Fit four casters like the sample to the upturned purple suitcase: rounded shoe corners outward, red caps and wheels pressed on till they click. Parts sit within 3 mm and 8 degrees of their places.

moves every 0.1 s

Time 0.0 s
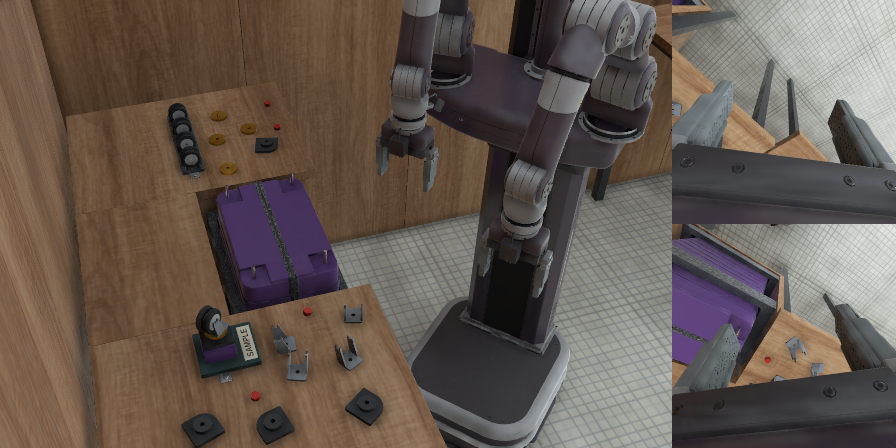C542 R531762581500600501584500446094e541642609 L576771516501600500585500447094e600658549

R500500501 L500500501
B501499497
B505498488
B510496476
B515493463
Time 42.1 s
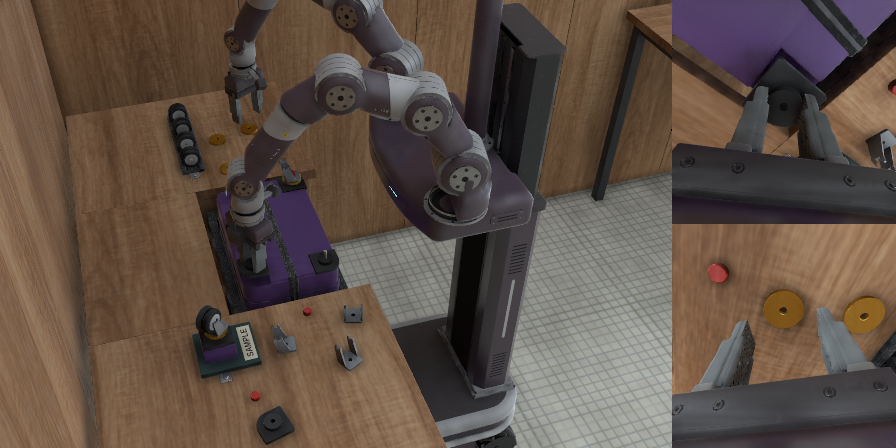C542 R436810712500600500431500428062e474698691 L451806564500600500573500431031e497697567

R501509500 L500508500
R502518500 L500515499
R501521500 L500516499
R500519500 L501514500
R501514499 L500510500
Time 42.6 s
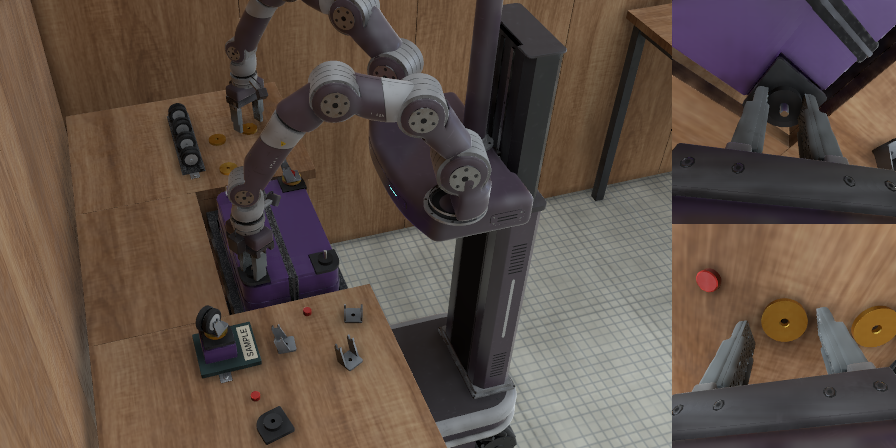C542 R436818712500600500431500428062e471704693 L451812564500600500573500431031e495701567

R501509499500500500460 L500505500
R501504500500500500460
R501502500500500501460 L500501500
R501502500500500501490
R501502500500500500490
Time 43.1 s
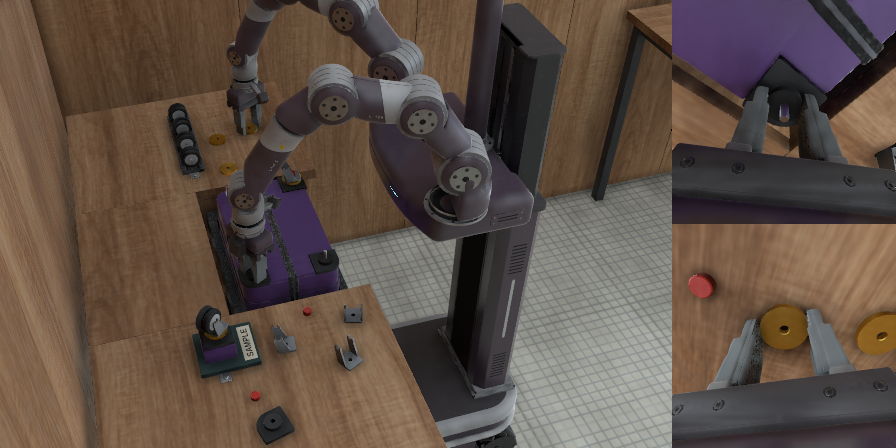C542 R436820712500600500431500428044e471705693 L451813563500600500573500431031e494702567

R501502500500500500490
hold
R501502500500500500500
hold
hold
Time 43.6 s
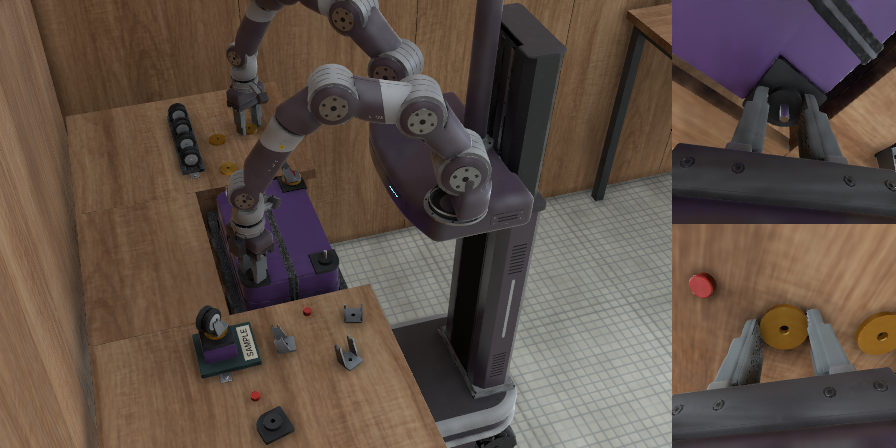C542 R436820712500600500431500428044e471705693 L451813563500600500573500431031e494702567

R501497500 L500500500500500500514
R501490498500499500500
R501479490500498500500
R502473478500497500500 L502499499
R503475463500496500500 L502494499
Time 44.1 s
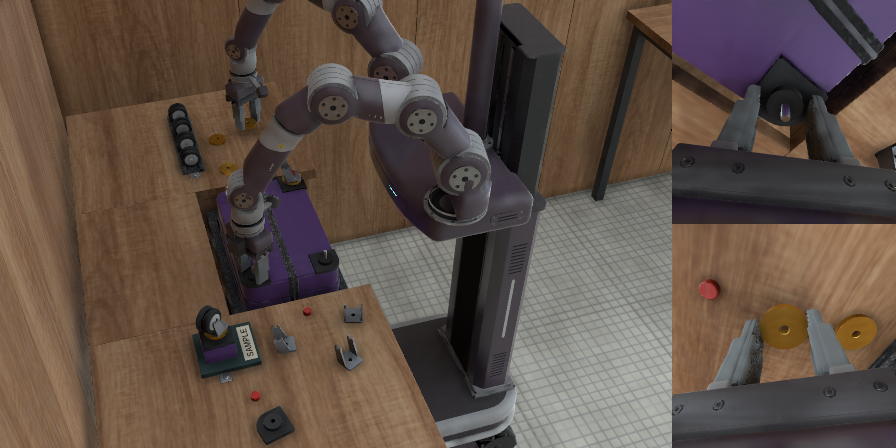C542 R437811706500600500433500425044e473699689 L451813563500600500573500431045e494702567

R503480451500495500500 L501486499
R505485445499495500500 L501479500
R506489444499494500500 L503476498500502500509
R507492444499494500500 L512483489500511500500
R508493443499494500500 L522492477500521500500
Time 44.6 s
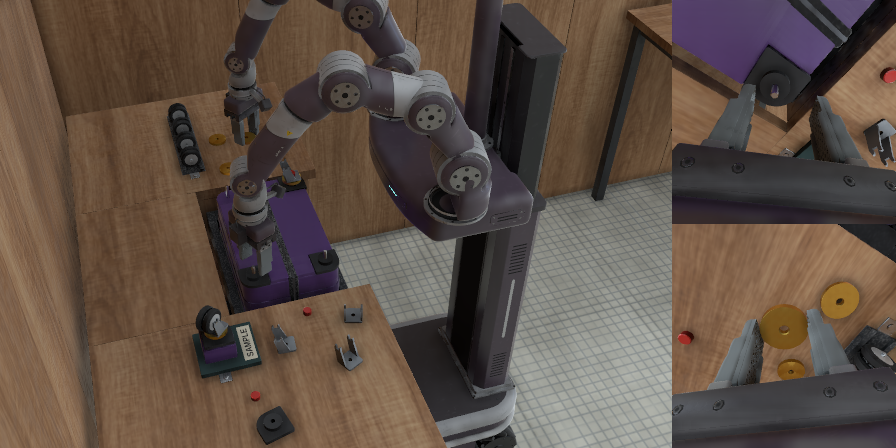C542 R439805677500600501441500419044e476689672 L454803560500600500565500424054e499695566

R510494443499494500500 L531498467500529500500
R513495443499494499500 L536499463500533500500
R515496444499494499500 L538499461499535500500
R517497444499494500500 L539500460499536500500
R519498445499494500500 L539501460499537500500
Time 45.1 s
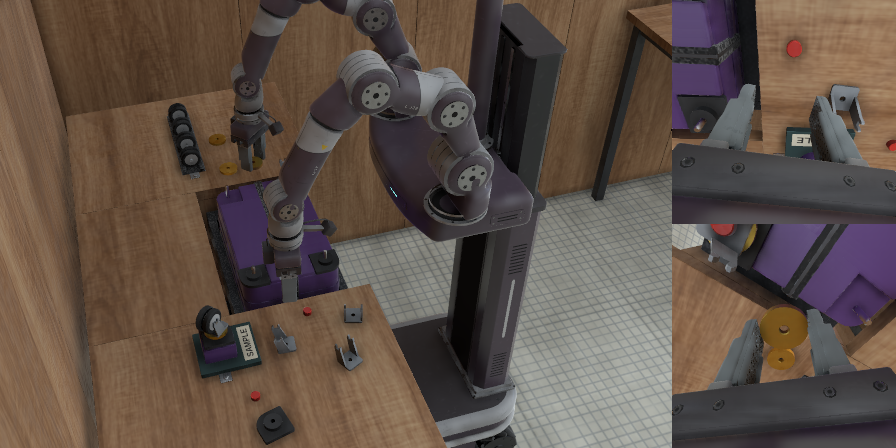C542 R446802647500600501451501413044e481685654 L473803541499600501508501400054e509689555

R521499446499494500500 L540501460499537499500
R524499447499494500500 L540501460499536499500
R527499448498493499500 L539501460499536500500
R529500449498493499500 L537501462498535500500
R530500450499494500500 L534502465498532499500
